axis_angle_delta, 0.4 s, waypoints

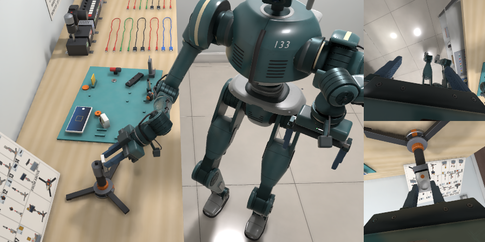R 551 -292 160, 65 -56 -52, 65 76 0, 31. L 387 253 372, 0 0 -100, 0 -100 0, 110. Base. Camera 1003 269 1025, -59 -37 -71, -53 85 0

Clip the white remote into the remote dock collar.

right position: 0.0 -0.1 -0.9; gripper: 0.0
left position: 0.0 0.0 0.0
base: -0.1 0.0 0.0
